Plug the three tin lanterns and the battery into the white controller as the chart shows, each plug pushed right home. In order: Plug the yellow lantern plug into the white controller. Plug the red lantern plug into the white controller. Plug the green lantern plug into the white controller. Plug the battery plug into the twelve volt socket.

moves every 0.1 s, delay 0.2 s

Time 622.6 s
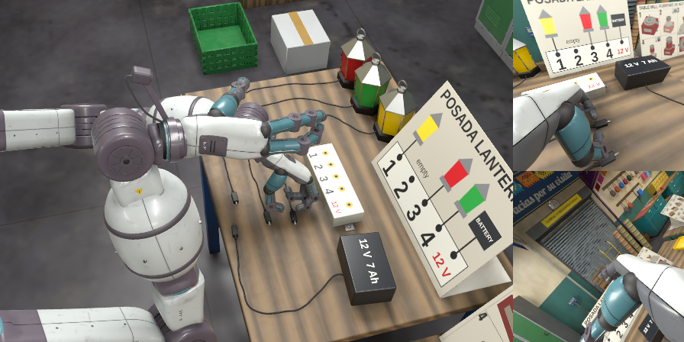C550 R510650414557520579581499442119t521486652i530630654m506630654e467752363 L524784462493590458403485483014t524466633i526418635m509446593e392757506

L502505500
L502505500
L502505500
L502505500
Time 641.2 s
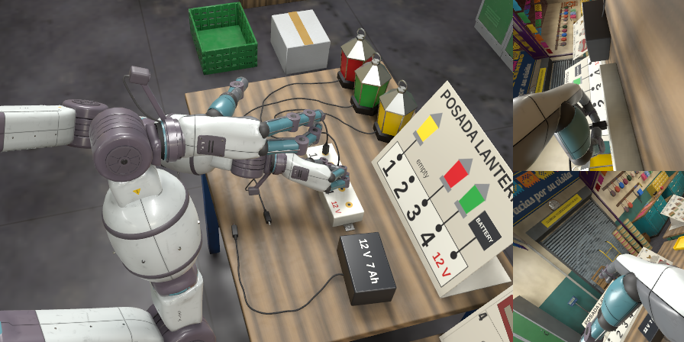C550 R510650414557520579581499442119t521486652i530630654m506630654e467752363 L556773488570539560430519569000t522457632i527429636m509444578e392757506

hold
hold
L501506501t503489496i502512494
L500504501t501500500i500501500e499498502
L500503501t500501500i500499500
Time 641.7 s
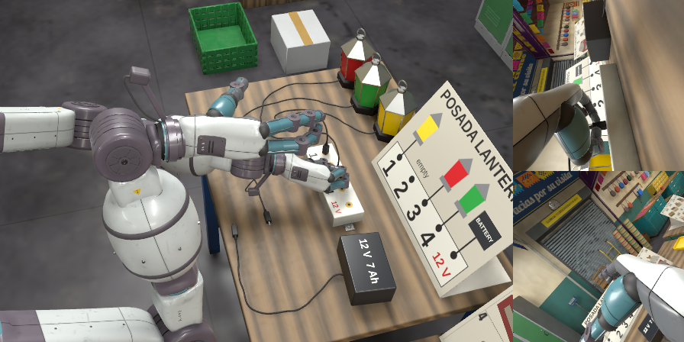C550 R510650414557520579581499442119t521486652i530630654m506630654e467752363 L556773488570539560430519569000t522457632i528429636m509444578e392757506

L500502501
L497501498t500501500i500499500
L492498494t500502500
L484494489t500506500i499495499m500500501
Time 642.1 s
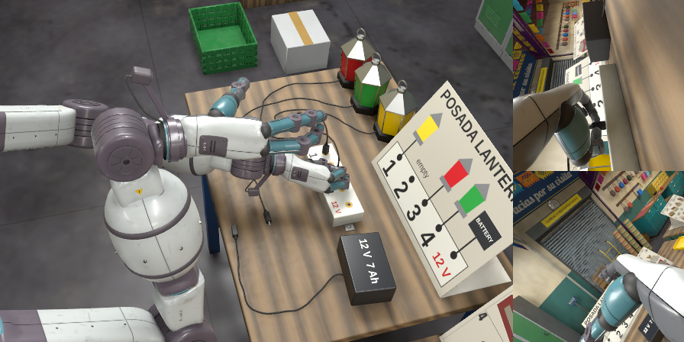C550 R510650414557520579581499442119t521486652i530630654m506630654e467752363 L556773488569539560430519569003t522459632i527427637m509444578e392756506

L478489486499499500500t501508501i498490498m500501506
L478489486494497502500t502505501i499492499m500500507
L481492488488495504500m500500507
L480493490482492507500t501499500i500501500m500500507
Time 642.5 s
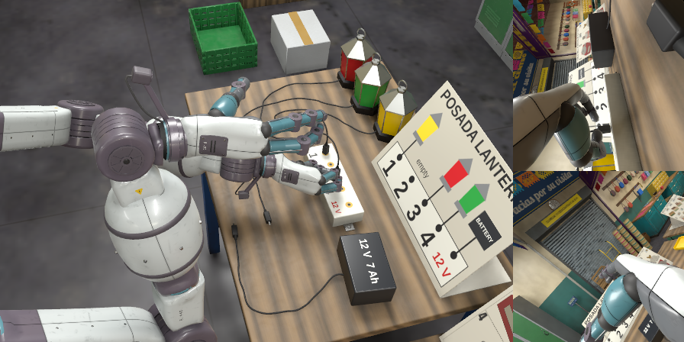C550 R510650414557520579581499442119t521486652i530630654m506630654e467752363 L548769482568542560428521567013t523466633i526419635m509445583e387758508

L476493490478490509500i500501500m500501506
L473494490475489510500m500501505
L471495491474489510500e493504501
L470497493474488510500m500500502e492504501
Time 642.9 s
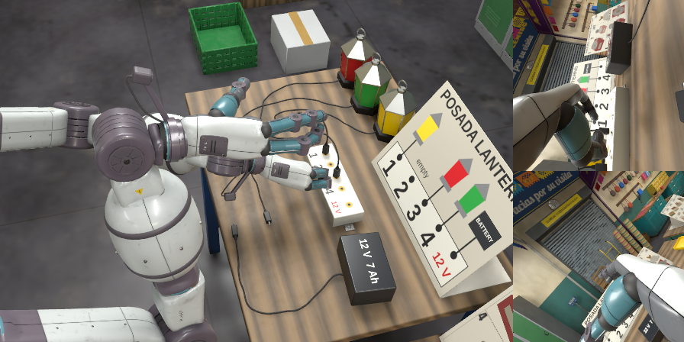C550 R510650414557520579581499442119t521486652i530630654m506630654e467752363 L537768477554566551418530548012t524465633i526419635m509446591e384759508

L470499495473488510500
L472502495473488510500
L473504497473488511500
L475506498473489511500
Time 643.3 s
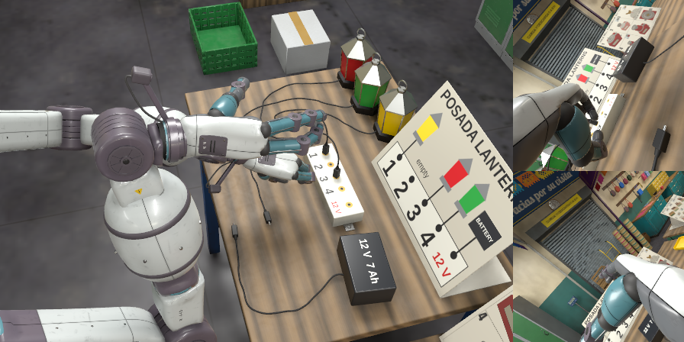C550 R510650414557520579581499442119t521486652i530630654m506630654e467752363 L524768474537588529408532521012t524465633i526419635m509446593e380762508

L477507500473489510500
L480510501473488510500
L483511501474488511500
L487511502475489510500
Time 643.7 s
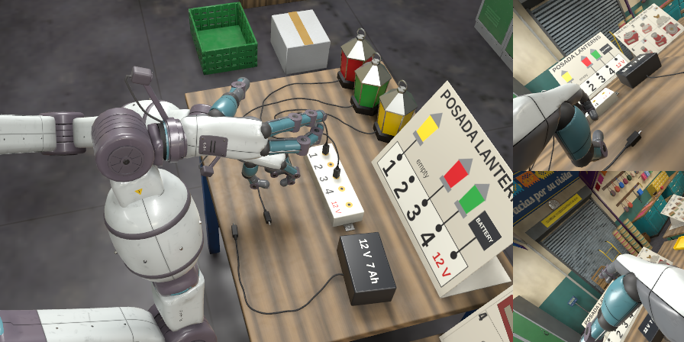C550 R510650414557520579581499442119t521486652i530630654m506630654e467752363 L513772471521598496402521493012t524465633i526419635m509446593e374767506

L490511503477490509500
L494511503483493507500
L497509502488495505500
L499505500
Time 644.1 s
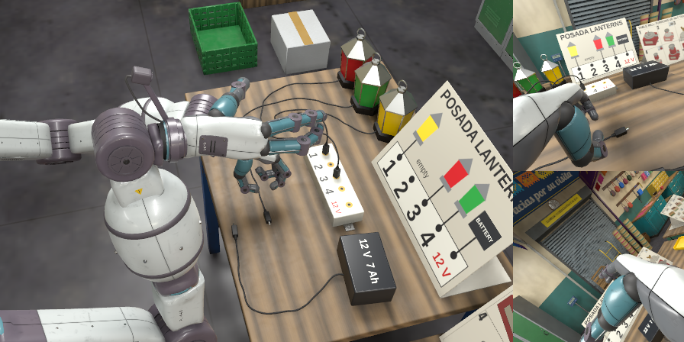C550 R510650414557520579581499442119t521486652i530630654m506630654e467752363 L508776471512593466403503475012t524465633i526419635m509446593e371771503

L500502500
L500501500500500500500
hold
hold
L501503492
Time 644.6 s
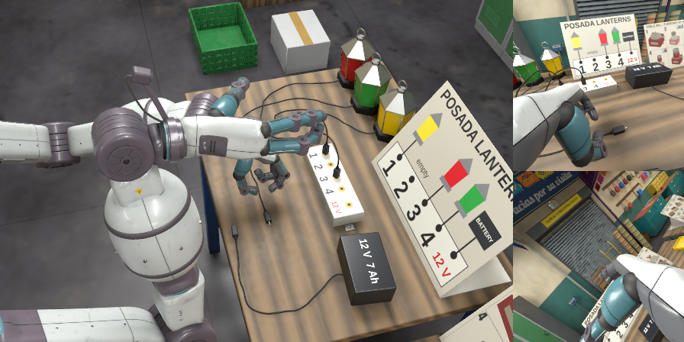C550 R510650414557520579581499442119t521486652i530630654m506630654e467752363 L507777471511592461404500473012t524465633i526419635m509446593e371772502

L502507483
L503511479
L503513481
L503514486
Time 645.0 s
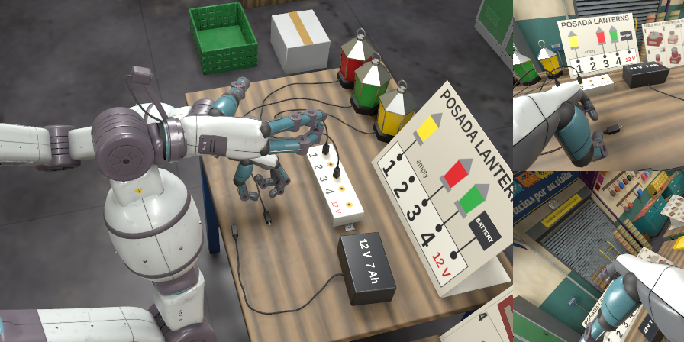C550 R510650414557520579581499442119t521486652i530630654m506630654e467752363 L508780465511592461404500473012t524465633i526419635m509446593e372774499

L503514491
L502512495
L501510497
L501508498
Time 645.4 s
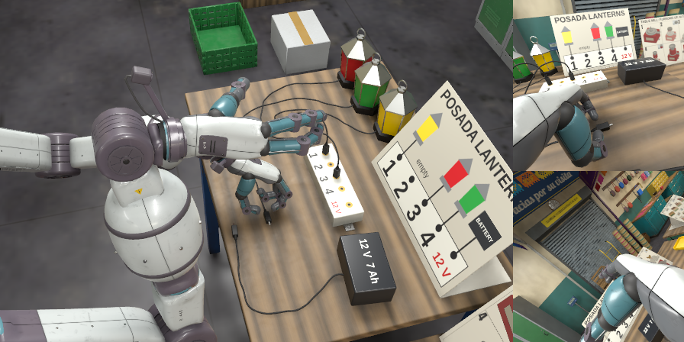C550 R510650414557520579581499442119t521486652i530630654m506630654e467752363 L509786461511592462404500473012t524465633i526419635m509446593e372776496

L501506499
L501504500
hold
Lt501500500
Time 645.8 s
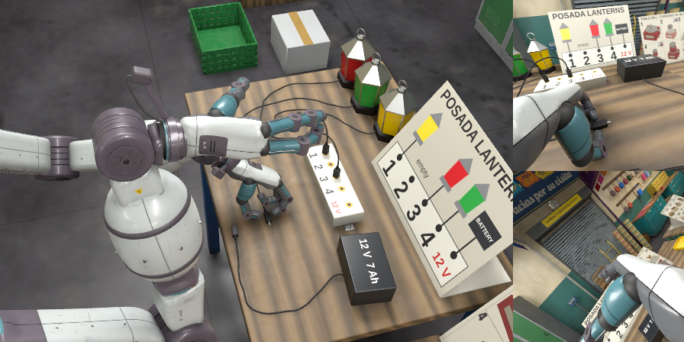C550 R510650414557520579581499442119t521486652i530630654m506630654e467752363 L510788460511592461404500473012t524465633i526419635m509446593e371777495

hold
Lt500499501i500502500
L501501500t500496500i501505500
hold
L501502500i501505500
Li500505500
L501501500t499498501i500505500
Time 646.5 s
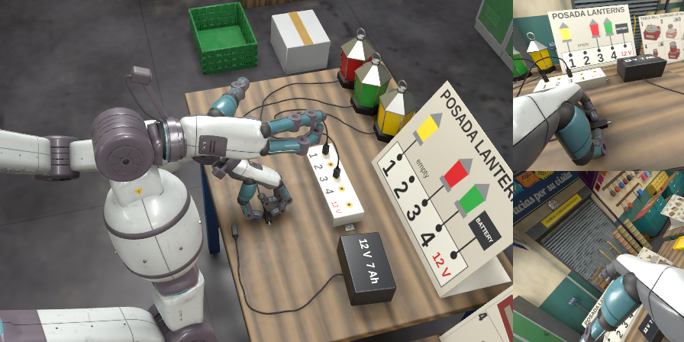C550 R510650414557520579581499442119t521486652i530630654m506630654e467752363 L510789460511592462404500473006t525461633i527424635m509446593e372777495

Lt499498501i500505500
Lt500497500i501505500
Lt500498499i500502499
Lt501493497i502506496m500500497
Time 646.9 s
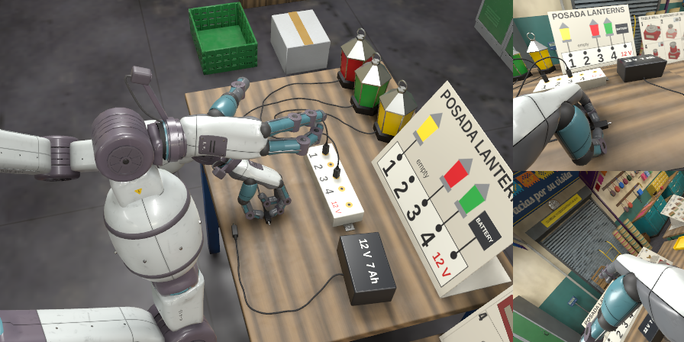C550 R510650414557520579581499442119t521486652i530630654m506630654e467752363 L510788460511592462404500473002t524460633i527429636m509446593e372777495

Lt501488495i502511493m500501496
L500500500t501488494i502512493
L500495500t501490496i502510495m500500496
L501489501501501500500t501492497i502509496m500500496
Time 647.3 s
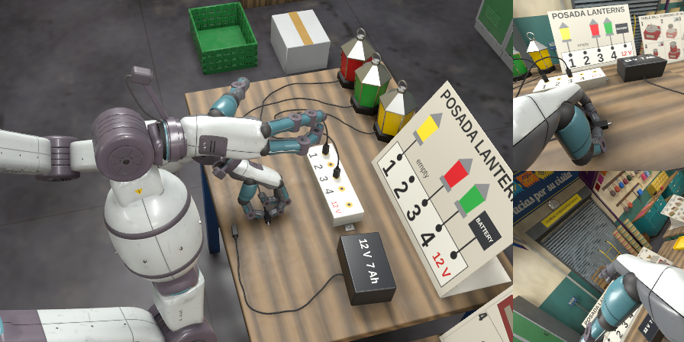C550 R510650414557520579581499442119t521486652i530630654m506630654e467752363 L510789460511592462404500473000t524459632i527429635m509446589e372777495

L504482501505503498500t501495498i501506497m500500496
L507478500511505497500m500500496
L511475500518507495500m500500496
L517473502523509494500m500500496
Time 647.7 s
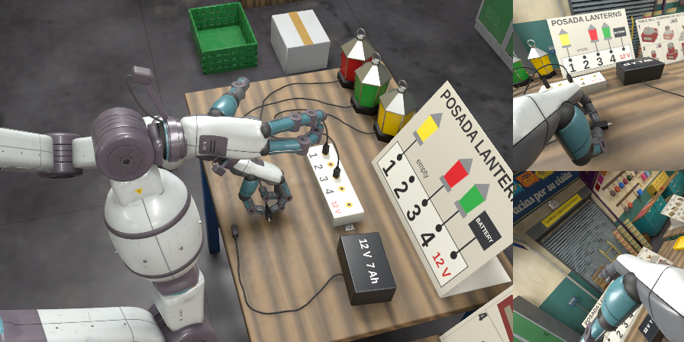C550 R510650414557520579581499442119t521486652i530630654m506630654e467752363 L512782461512594469403504477001t524459632i527430635m509446585e375774497

L524473504525511493500
L530474507526512492500m500499497
L533477508527512492500t501493498i501507497e528475509
L536480509527511492500t501492498i501508496m500498498e527475507
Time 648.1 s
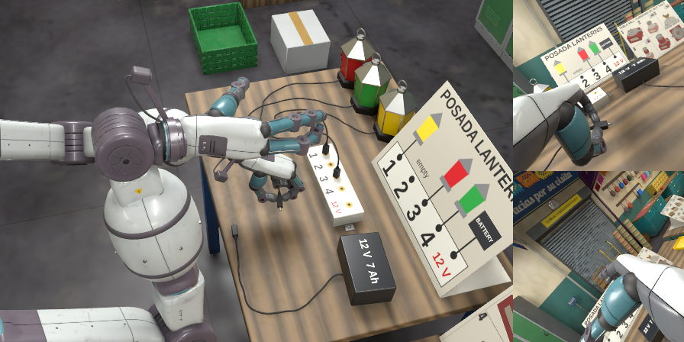C550 R510650414557520579581499442119t521486652i530630654m506630654e467752363 L522771464519598501402519496001t524459632i527430635m509446580e386765501

L537483510526511492500t502491497i502509495
L538487511526512492500t501489496i502511494
L537491511527512492500t502488495i503512493
L536493510527512491500t502487494i503513492
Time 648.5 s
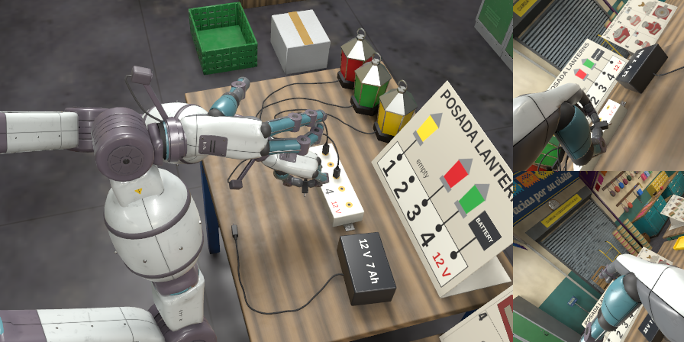C550 R510650414557520579581499442119t521486652i530630654m506630654e467752363 L538763471532588535406525522001t524459633i527430636m509444578e397755503

L532496509526512491500
L528500509526511491500
L522503507524511492500
L515505505521510493500
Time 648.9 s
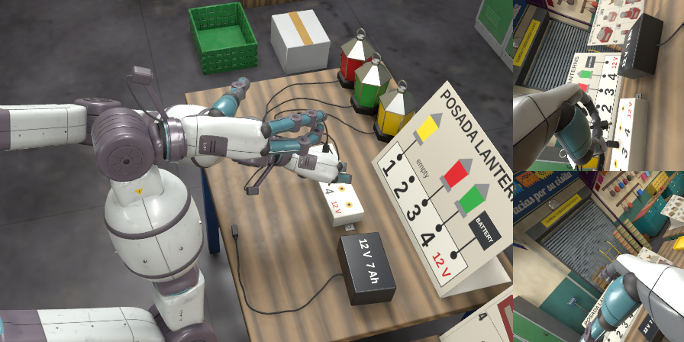C550 R510650414557520579581499442119t521486652i530630654m506630654e467752363 L553760476549565559415522547001t525458633i529430636m509444578e403750503

L510505504518508494500
L505506502514506495500e497499504
L503505500509505497500t501491496i500510494e497499504
Lt501495498i499507496e498500502
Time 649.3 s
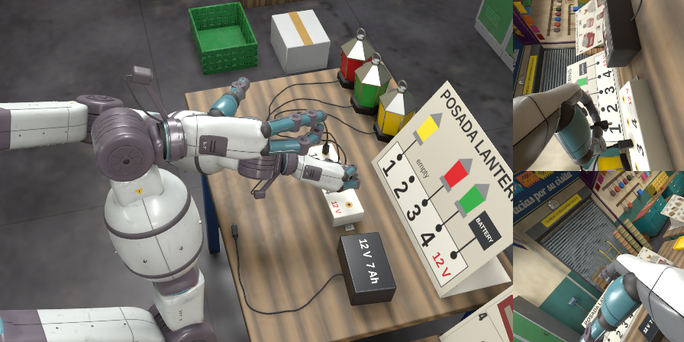C550 R510650414557520579581499442119t521486652i530630654m506630654e467752363 L559761478561543567423513562001t525458633i529430636m509444578e403749504

L500501500501501500500
Li501506497
hold
hold
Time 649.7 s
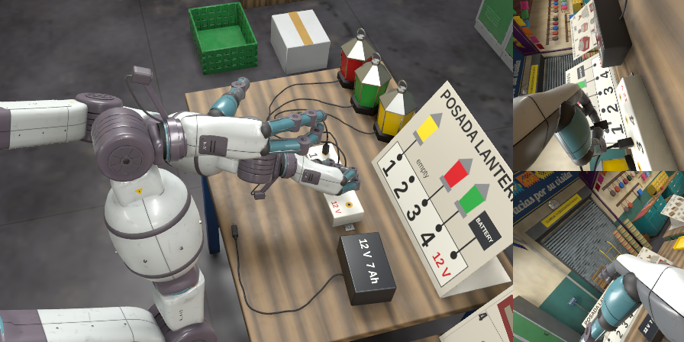C550 R510650414557520579581499442119t521486652i530630654m506630654e467752363 L559761478563540567424511564002t525459633i527430636m509444578e402749505

L500506500
L500512500501500500500
L500514500
L500511500
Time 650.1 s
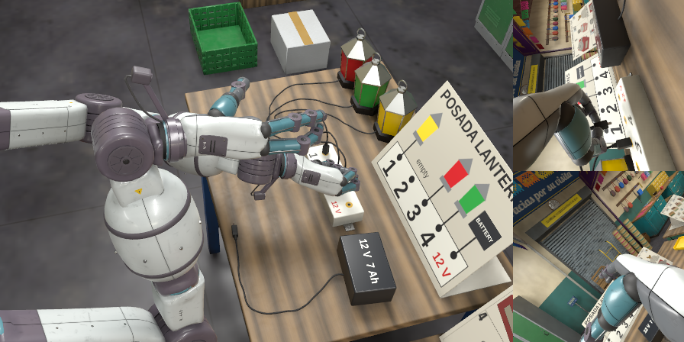C550 R510650414557520579581499442119t521486652i530630654m506630654e467752363 L559764478563540567424511564002t525459633i527430636m509444578e402750504

L500509500
L500509500
L500507500
L500506501
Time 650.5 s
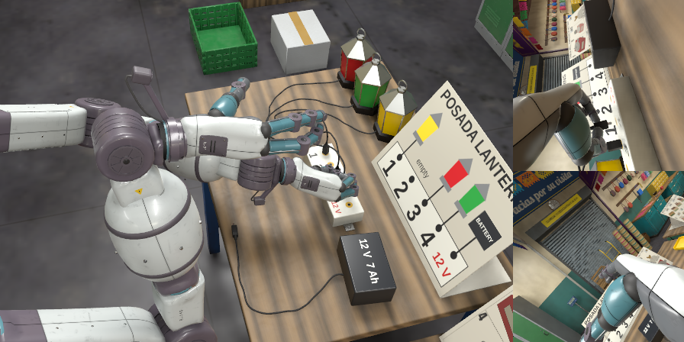C550 R510650414557520579581499442119t521486652i530630654m506630654e467752363 L559768478563539567424511564002t525459633i527430636m509444578e401752503

L500504501
L500505500
L500505500
L500506501i501507496
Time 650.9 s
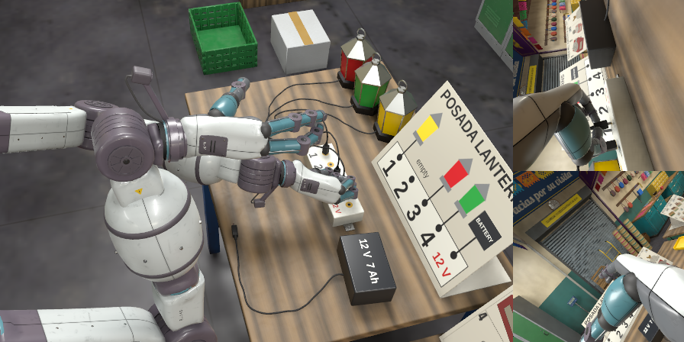C550 R510650414557520579581499442119t521486652i530630654m506630654e467752363 L559770478563539567424511565002t525459633i527429636m509444578e401753502

L501506501t502492498i502508496
Lt502491497i502510495
Lt502490496i502511494
Lt503489495i502512493
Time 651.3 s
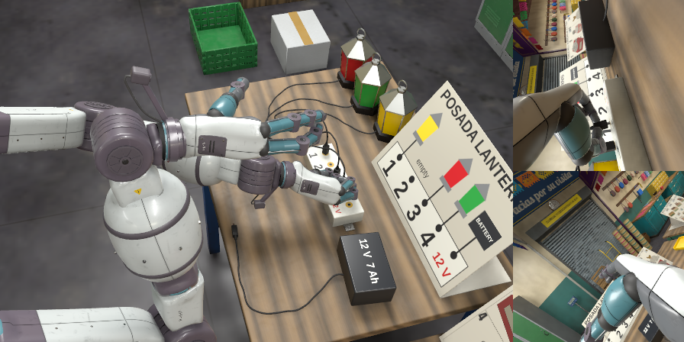C550 R510650414557520579581499442119t521486652i530630654m506630654e467752363 L559770478563539567424511565001t524458633i528429636m509444578e401754502

Lt503485493i503515491
L500507501499499499500t504480491i504520488
L499510501497499497500t503480490i503520487
L499513501496500496500t504480490i502521486
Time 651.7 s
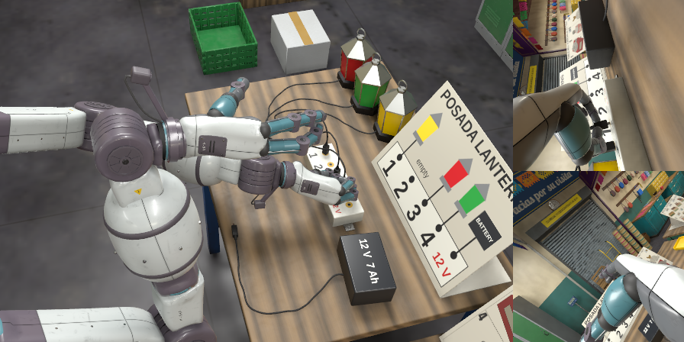C550 R510650414557520579581499442119t521486652i530630654m506630654e467752363 L559770478563539567424512564001t524458632i529429636m509444578e401754501

L500514501496500496500e492512494
hold
L501510502i504522486
L501510502500500500500t505480490
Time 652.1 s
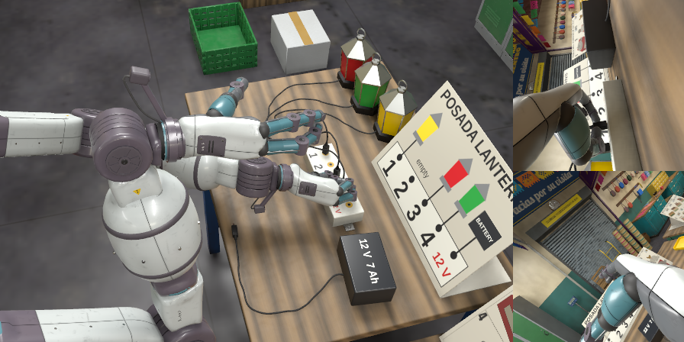C550 R510650414557520579581499442119t521486652i530630654m506630654e467752363 L559772478565539565425519563001t522457632i528429636m509444578e398758500

hold
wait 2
Ri499500500m500492500
Ri496500500m500460493
Ri493500499m501433467
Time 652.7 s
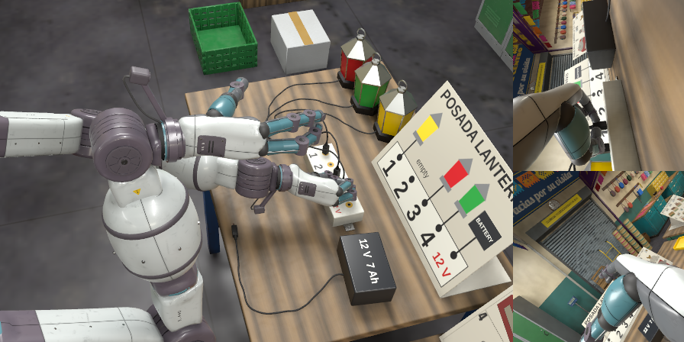C550 R510650414557520579581499442119t521486652i530630654m506630654e467752363 L559772478565539565425519564001t522457632i527429636m509444578e398758500

Ri493500499m502437445
Rm503465452
Rm502489474
Rm501497491
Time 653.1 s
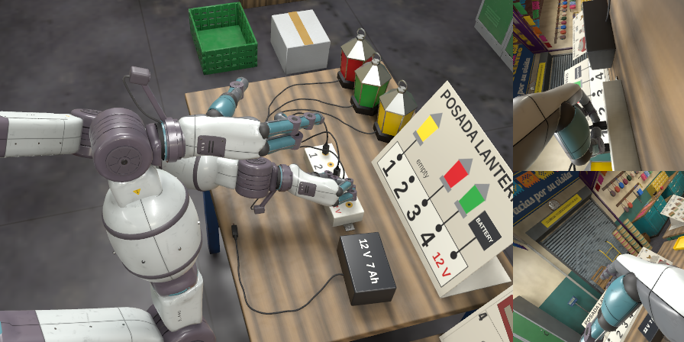C550 R510650414557520579581499442088t521486652i523629653m508559612e467752363 L559772478565539565425519564001t522457632i527429636m509444578e398758500

Rm500499494
Rm500500495
R502503502t500502500i500491502 L501509502t504484493i504517490
R500511503497498499500t500505501i500488502e503507481 L501506502t501495498i501506497
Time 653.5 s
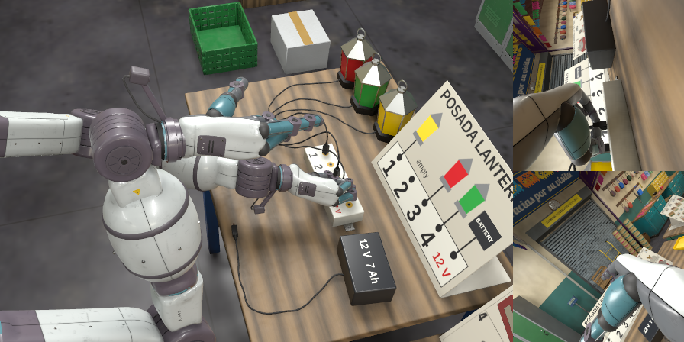C550 R510650414557520579581499442085t521486652i522629653m508554595e467752363 L559772478565539565425519564001t522457632i527429636m509444578e398758500

R499522505495496497500t500508501i500486501e505512460 L500504501t500501500i501500500
R498533506493494496500t500509501i500488500e508514437 L501503501i500499500
R496541509491492495500t500510500i500489500e503516432 L500502500t500502500
R497547512488491495500t500511500i500490499e491522442 L497498498i500499500
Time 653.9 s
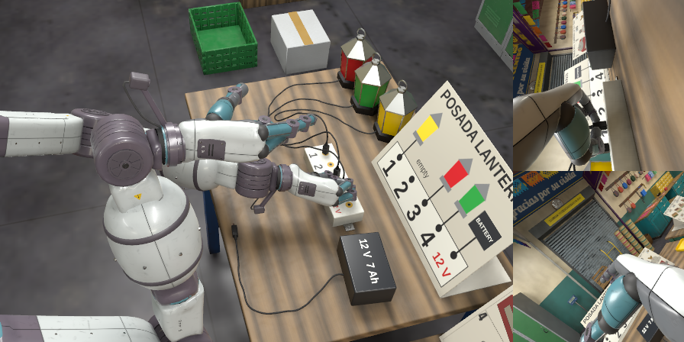C550 R509656416555522580583494445072t522493653i522615654m509554593e468756348 L559773478565539565425519563002t521458632i527428636m509444578e398758500

R498550515487490495500t500511500i500489493e482525453 L492496494t501503500i500497500
R497551515487489496500t500511500i501490487e480524457 L485492490t501507500i499492499m500501504
R495553513487489497500t500510497i502490484e481521459 L477489489t502507501i499490498m500502508
R493553511487490498500t501511490i503491488e482517461 L469484494501501500500t502504501i499494499m500502509
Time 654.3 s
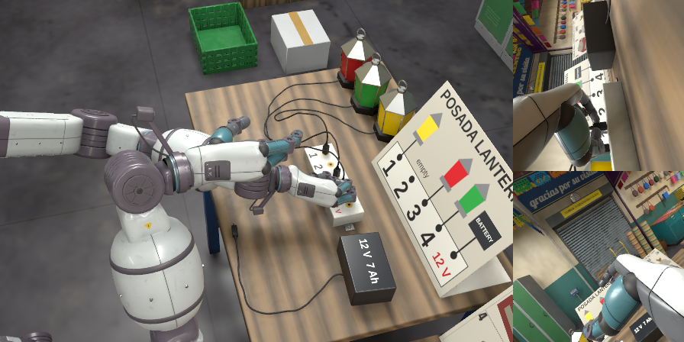C550 R508677421547533582588479458051t522506653i522600650m509554593e463765327 L557772476565539565425519563005t522460632i527425637m509444578e396759501

R491553509487490498500t502511483i502491493e483514463 L463482501501503501500t502500501i500499500m500501509
R489552508487490500500t502509483i502490498e485510465 L458482512502508502500m500500506
R488552507487491501500t501508489i501494499e487507469 L456484520504512503500i500501500m500499504
R487551508486491501500t500509496i500496500e490503473 L457485527505515503500m500499502
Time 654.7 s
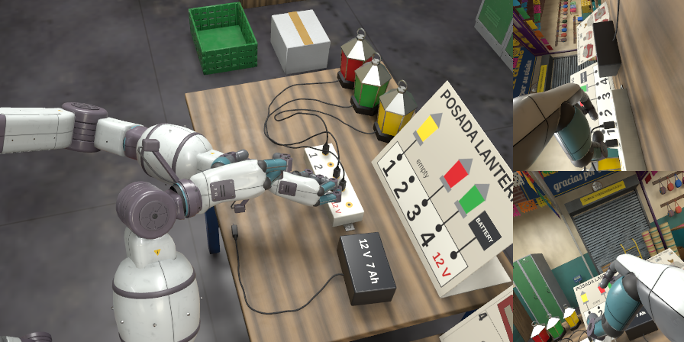C550 R504700425537548580592470476030t524521641i525588635m509554593e456771312 L543765474567539563427518566012t524465633i526418635m509446589e385755512

R488552508485492502500t500510499e492502478 L460489530504515504500
R491551508485492504500t500501501i501495498m500500498e495499484 L466490530504515504500m500500501
R493552510485493505500t500494500i500499500m500501500e498499489 L472492526504514504500
R494553511485493506500t500496499m500500501e500499495 L480495521503511504500
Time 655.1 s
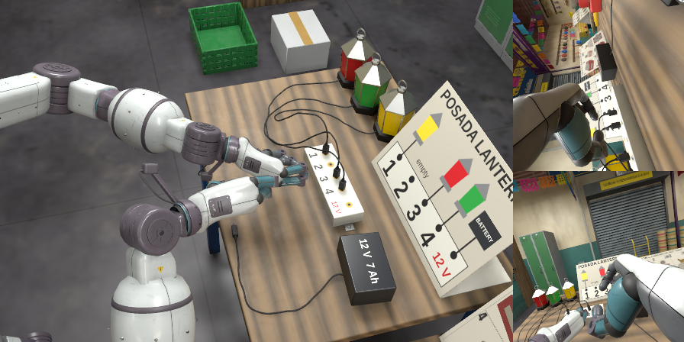C550 R498723428526564572595469493017t524531634i526583635m509554593e452772302 L526759485577538551442510581012t524465633i526419635m509445592e367734532

R495552510485494507500t500502499m500500501e501499499 L486497516502510504500
R496551509486495508500i500501500e502498504 L491498512502511504500
R496550509486496509500t500505500e503500508 L493499510503511503500e498456512
R496547509486497510500t500503499i500498499e503500512 L496499507
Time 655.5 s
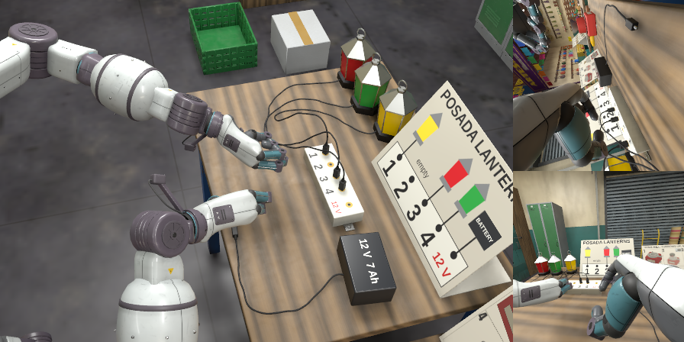C550 R495746432513580558597478508019t524529633i526582635m509554593e452772302 L517756492583539540456503590012t524464633i526419635m509446593e360715540

R497543508487498510500t501509497i502491497m500500496e503500513 L499500504
R498535505490499508500t500502500i500501500m500500499e502501511 L501500501500501501500
R499528503493500506500m500500501e501502508
R500519501495500503500
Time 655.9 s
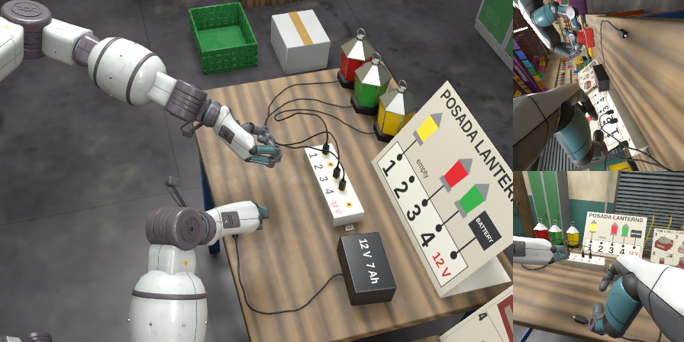C550 R493766435499591542599494515010t525535632i527577633m509554591e453773306 L516756494585540534463500593012t524464633i526419635m509446593e360708542

R500514501497500502500 L499500500
R500508501
R500503500
hold
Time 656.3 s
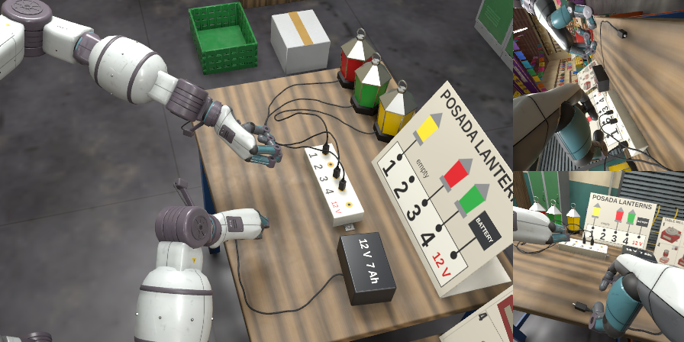C550 R492774435495593537599500515015t524534633i526583635m509554593e452774308 L516756494585540534463500593012t524464633i526419635m509446593e360708542

hold
hold
R495506506
R491512512
R490516514499501500500
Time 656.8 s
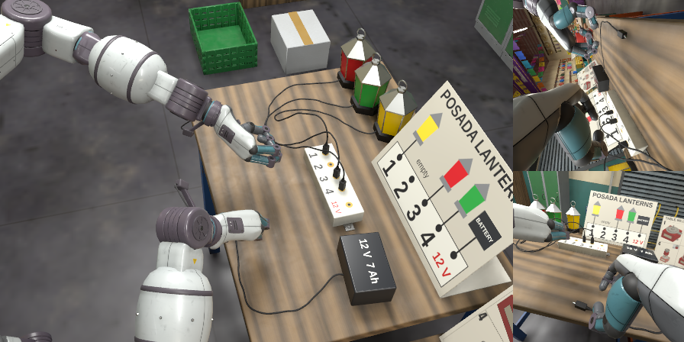C550 R492775435495593537599500515015t524534633i526583635m509554593e452774308 L516756494585541534463500593012t524464633i526419635m509446593e360708542

R493515512
R495515510500501500500
R498514507
R501512504e497502499
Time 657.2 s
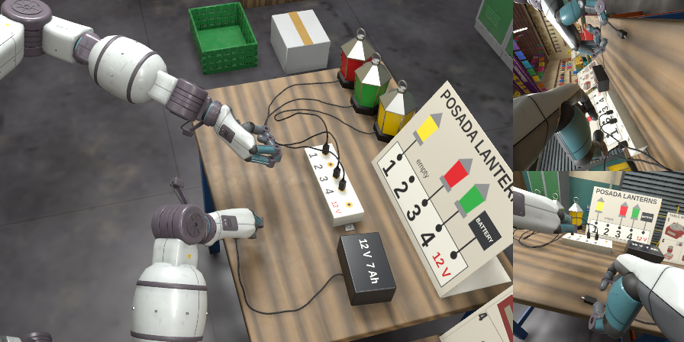C550 R489781441495593536599500514015t524534633i526583635m509554593e449777312 L516756494585541534463500593012t524464633i526419635m509446593e360708542

R502511502e499500498
R502507501
hold
hold
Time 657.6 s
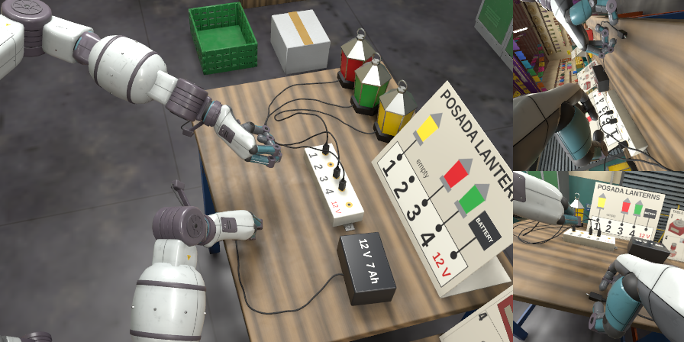C550 R489786442495593536599500513015t524534633i526583635m509554593e448778312 L516756494585541534463500593012t524464633i526419635m509446593e360708542

hold
hold
R501502500
R502504500
R502506500
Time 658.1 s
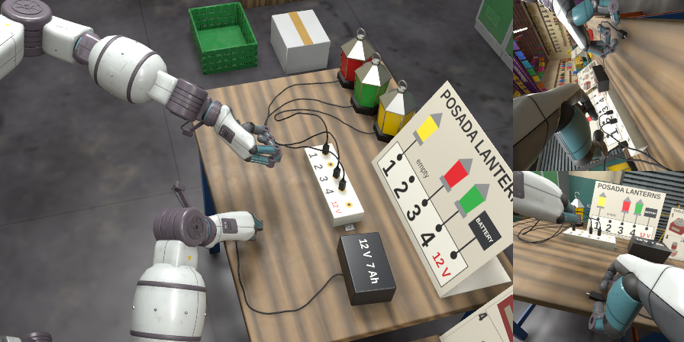C550 R489787442495593536599500514015t524534633i526583635m509554593e448778312 L516756494585541534463500593012t524464633i526419635m509446593e360708542

R502506500
R503505500
R503505500
R502505500
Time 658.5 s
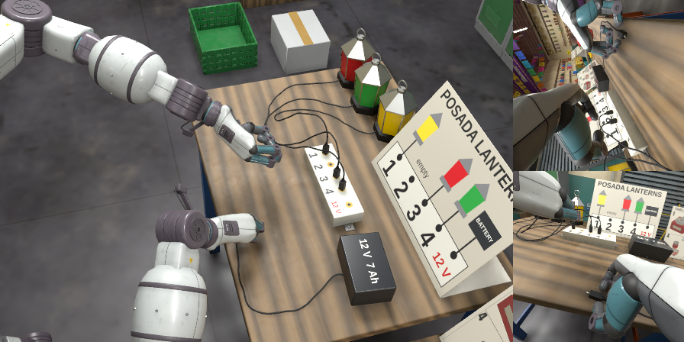C550 R490789442495593536599500514015t524534633i526583635m509554593e447778312 L516756494585541534463500593012t524464633i526419635m509446593e360708542

R500500500
hold
hold
hold
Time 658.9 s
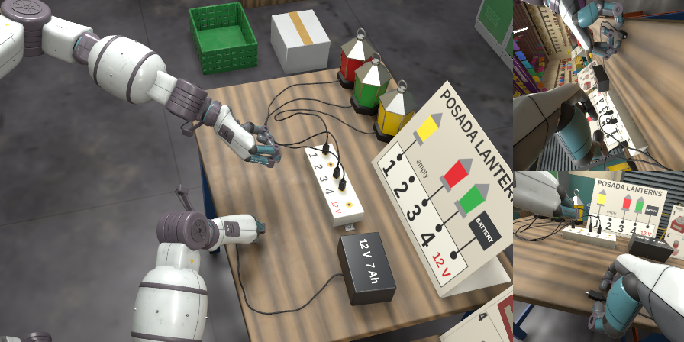C550 R490789442495593536599500514015t524534633i526583635m509554593e447779312 L516756494585541534463500593012t524464633i526419635m509446593e360708542

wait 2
R499501501t500502500i500499500
Rt500505500i500496500
R500501501
Ri501496500
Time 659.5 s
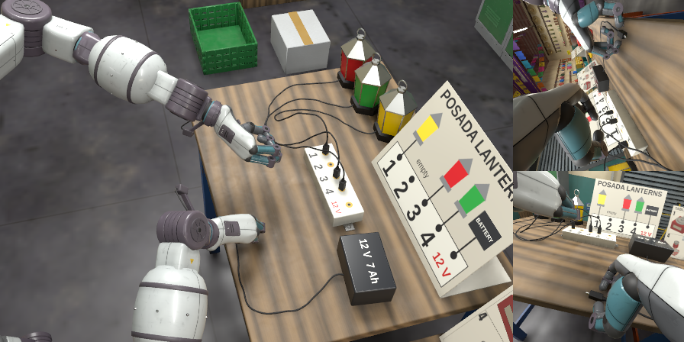C550 R490789443495593536599500514012t524535633i526582635m509554593e447779312 L516756494585541534463500593012t524464633i526419635m509446593e360708542

Ri501496500
R500501500i500496500
Rt499501500i500496500
Rt499502500i500496500
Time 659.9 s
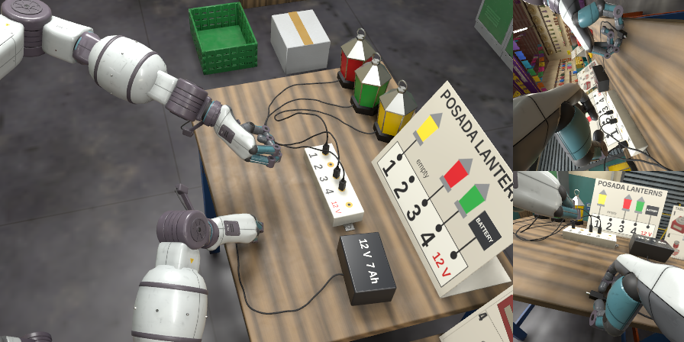C550 R490789443495593536599500514006t525539633i527577635m509554593e447779312 L516756494585541534463500593012t524464633i526419635m509446593e360708542

Rt499503501i500496501
Rt500504501i501496501
Ri500500501
Rt500503498i501496497m500500498
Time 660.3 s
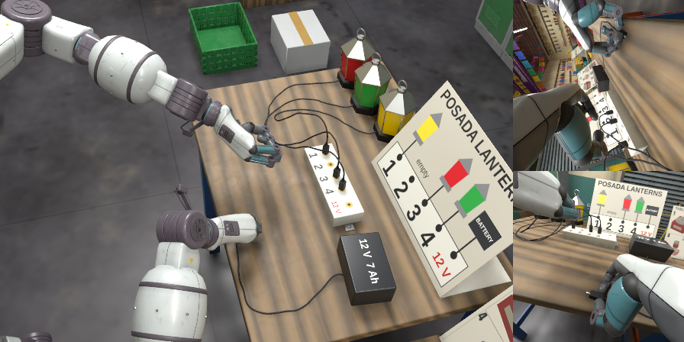C550 R490789443495593536599500514002t524541633i527573636m509554593e447779312 L516756494585540534463500593012t524464633i526419635m509446593e360708542

Rt501508495i502491494m500499496
Rt501512493i502487492
Rt501509496i502490495m500500496
Rt500506498i501493497m500500496
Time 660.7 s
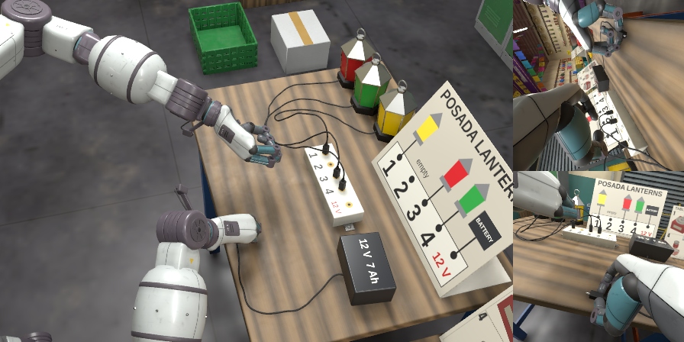C550 R490789443495593536599500514000t525542632i527572635m509554590e447779312 L516756494585541534463500593012t524464633i526419635m509446593e360708542

Rt500504499i501494498m500500496
Rm500500496
R500498500m500500496
R501492500t501506498i501493497m500500496
